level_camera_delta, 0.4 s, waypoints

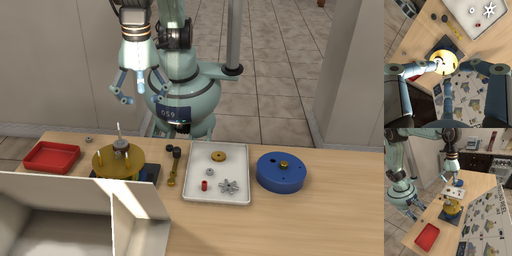R -114 415 720, 0 100 1, 16 1 -99, 48, tips 0 -33 136, 28 16 134, -27 16 133. Base. Camera 661, 0 57 82, 100 0 0

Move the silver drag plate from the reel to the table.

R436532501499530501498t500501498i500500499m501499499
